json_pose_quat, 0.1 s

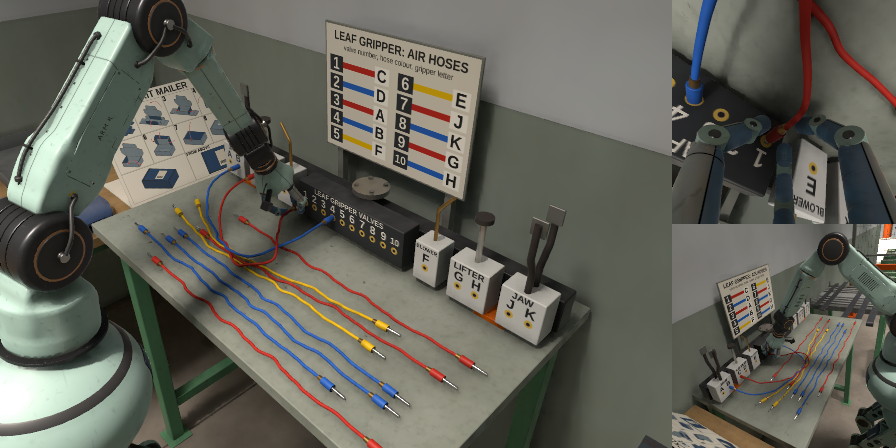R 559 110 57, 45 0 -89, -11 99 -6, 30, tips 0 -25 147, 19 11 146, -19 11 147. Base. Camera -171 -789 752, 59 60 -54, 71 -70 0
{"arm": {"position": [0.559, 0.110, 0.057], "rotation": [0.233, -0.059, 0.971, -0.016], "gripper": 0.030, "thumb": [0.000, -0.025, 0.147], "index": [0.019, 0.011, 0.146], "middle": [-0.019, 0.011, 0.147]}, "base": [0.000, 0.000, 0.000]}

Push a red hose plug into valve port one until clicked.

{"arm": {"position": [0.556, 0.110, 0.054], "rotation": [0.235, -0.067, 0.970, -0.016], "gripper": 0.018, "thumb": [0.000, -0.018, 0.147], "index": [0.015, 0.009, 0.147], "middle": [-0.014, 0.008, 0.147]}}
